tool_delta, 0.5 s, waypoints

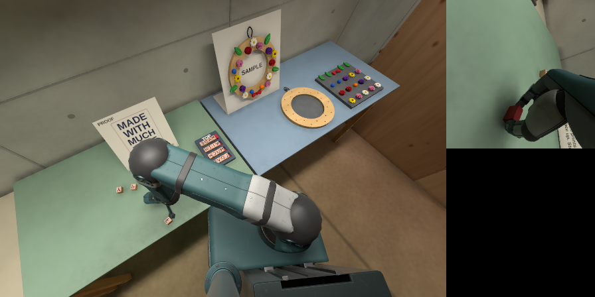R -320 924 234, -1 96 30, -100 1 -5, 12, tips 15 28 124, 15 66 125, 7 44 73. Base. Camera 945, 0 87 49, 100 0 0

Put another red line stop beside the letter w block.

R483490480502504510488t501512497i501487497m500500494 B500500500
